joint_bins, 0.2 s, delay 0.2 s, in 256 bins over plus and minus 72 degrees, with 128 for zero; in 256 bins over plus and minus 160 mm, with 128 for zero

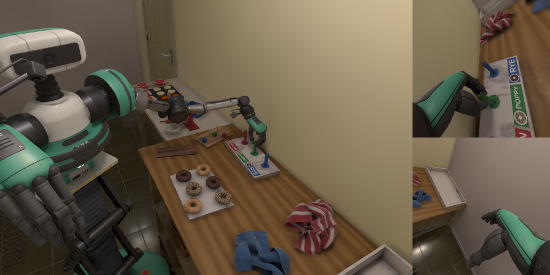R joints -5 132 36 100 117 -71 33, 447 -262 537, 0 0 -100, 100 0 0, 96, tips 15 -12 123, 21 106 124, 4 106 125, -13 107 122, -28 104 102. L joints 29 52 23 42 59 -72 -61, 428 689 93, 0 2 -100, -99 14 0, 8, tips 15 -35 124, 24 -58 126, 6 -58 125, -10 -42 56, -22 -42 51. Torso joints 372. Base. Camera 785 -367 841, -44 71 -55, 85 53 0

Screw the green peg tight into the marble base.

128 128 128 128 128 128 128 255 128 128 128 128 128 128 128 128 128 128 128 128 128 128 128 111 122 134 153 108 138 177 41 128 130 128 128 126 128 128 125 128 128 128 128 128 128 128 128 128 128 128
